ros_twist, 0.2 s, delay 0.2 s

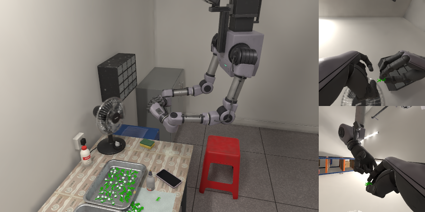R 549 -6 1072, 85 53 -3, -36 61 71, 7, tips 15 34 125, 21 58 126, 5 55 125, -12 42 58, -28 39 52. L 555 35 1083, 55 -77 -32, -31 17 -93, 14, tips 15 -26 108, 23 -67 110, 5 -44 74, -11 -40 66, -27 -38 59. Base. Camera 568 1448 1797, -5 -89 -45, -100 6 -2

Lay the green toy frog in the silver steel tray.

right_twist: {linear: {x: 0.000, y: 0.000, z: 0.000}, angular: {x: 0.00, y: 0.00, z: 0.00}}
right_gripper: {position: 0.000}
right_thumb: {thumb_x: 0.000, thumb_y: 0.000, thumb_z: 0.000}
right_index: {index_x: 0.000, index_y: 0.000, index_z: 0.000}
right_middle: {middle_x: 0.000, middle_y: 0.000, middle_z: 0.000}
right_ring: {ring_x: 0.000, ring_y: 0.000, ring_z: 0.000}
right_little: {little_x: 0.000, little_y: 0.000, little_z: 0.000}
left_twist: {linear: {x: 0.000, y: 0.000, z: 0.000}, angular: {x: 0.00, y: 0.00, z: 0.00}}
left_gripper: {position: 0.014}
left_thumb: {thumb_x: 0.000, thumb_y: 0.000, thumb_z: 0.000}
left_index: {index_x: 0.000, index_y: 0.000, index_z: 0.000}
left_middle: {middle_x: 0.000, middle_y: 0.000, middle_z: 0.000}
left_ring: {ring_x: 0.000, ring_y: 0.000, ring_z: 0.000}
left_little: {little_x: 0.000, little_y: 0.000, little_z: 0.000}
cmd_vel: {linear: {x: 0.018, y: 0.019}, angular: {z: 0.04}}
